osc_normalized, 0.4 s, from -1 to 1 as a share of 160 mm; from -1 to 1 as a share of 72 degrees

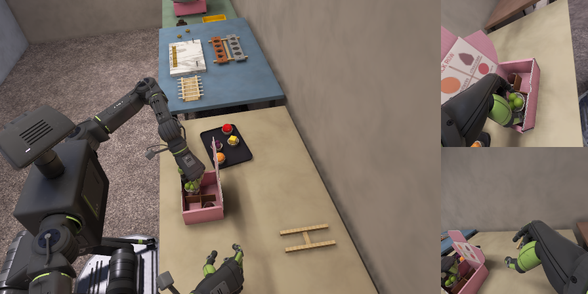R 493 -343 218, 13 86 -49, 97 0 26, 24, tips 15 20 124, 15 74 125, 6 44 74, -10 40 66, -21 39 59. L 417 6 63, -8 3 -100, -59 81 7, 28, tips 14 -17 124, 15 -74 125, 6 -44 66, -10 -42 59, -22 -41 54. Base. Camera 481 -704 923, 6 72 -69, 98 -16 -8

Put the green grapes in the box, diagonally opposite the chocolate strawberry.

[0.000, 0.000, 0.000, 0.000, 0.000, 0.000, 0.49, 0.000, 0.000, 0.000, 0.000, 0.000, 0.000, 0.000, 0.000, 0.000, 0.000, 0.000, 0.000, 0.000, 0.000, 0.000, 0.006, -0.002, -0.210, 0.002, 0.002, 0.006, 0.73, 0.000, 0.000, 0.000, 0.000, 0.000, 0.000, 0.000, 0.000, 0.000, 0.000, 0.000, 0.000, 0.000, 0.000, 0.000, 0.000, 0.000, 0.000]
